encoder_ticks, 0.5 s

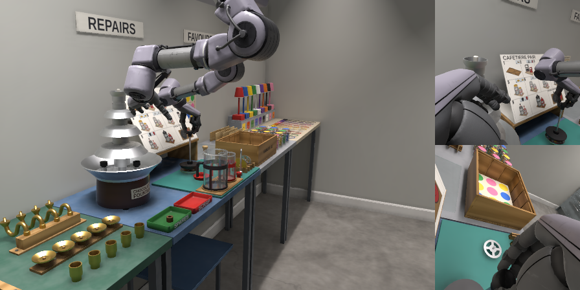R joints 3 -1 71 -33 -93 125, 347 -364 205, 2 0 -100, -51 -86 -1, 19, tips 15 29 124, 22 62 125, 5 62 125, -12 43 56, -28 40 50. L joints -45 6 131 69 -55 -30, 201 82 362, -6 -73 -68, -92 31 -25, 96, tips 15 11 123, 26 -103 125, 5 -104 125, -16 -104 122, -40 -101 104. Torso joints 767. Base. Camera -461 1006 513, 43 -88 -23, -90 -44 1
2078,2034,2851,1678,990,3470,19,15,29,124,22,62,125,5,62,125,-12,43,56,-28,40,50,1535,2113,3540,2828,1427,1710,96,15,11,123,26,-103,125,5,-104,125,-16,-104,122,-40,-101,104,767,0,0,2048

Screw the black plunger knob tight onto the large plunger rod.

2217,2099,2716,1992,797,3922,4,19,56,114,21,48,120,5,49,119,-12,43,56,-28,40,50,1535,2114,3541,2829,1427,1712,96,15,11,124,26,-104,125,5,-104,125,-16,-104,122,-39,-102,104,767,0,0,2048
